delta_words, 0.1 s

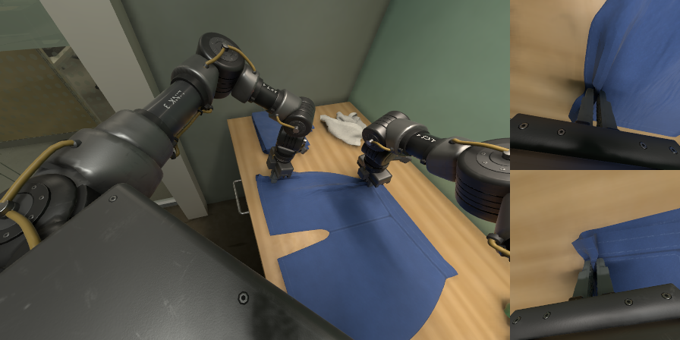R 432 579 400, 33 94 9, 24 1 -97, 8. L 72 580 417, -18 98 -4, 24 0 -97, 7. Base. Head 32 52. Camera 1446, 0 78 62, 100 0 0

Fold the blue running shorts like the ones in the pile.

R right 2 down 3 near 2 tipaway 0 close 1 L down 3 near 3 tipaway 0 open 1 B500500500
